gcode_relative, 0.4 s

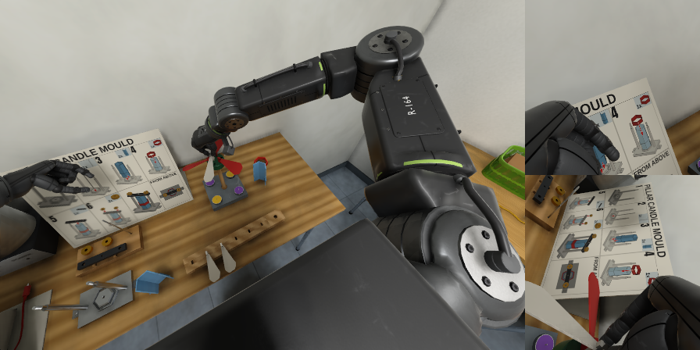R 526 -63 255, 21 -13 -97, 49 87 -1, 0, tips 13 33 105, 13 46 106, 5 38 55, -9 35 49, -18 34 44. L 536 243 293, -6 -57 -82, -98 21 -7, 16, tips 13 -19 105, 13 -60 106, 5 -36 62, -9 -33 56, -18 -33 50. Base. Head -27 54. Camera 119 -33 653, 52 -27 -81, -46 -89 0

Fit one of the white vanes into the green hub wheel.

T1 G91 G1 X0.2 Y-0.3 Z-9.9 A2.6 B0.9 C-1.0 S0.0
T2 G91 G1 X0.0 Y0.0 Z0.0 A0.0 B0.0 C0.0 S16.1
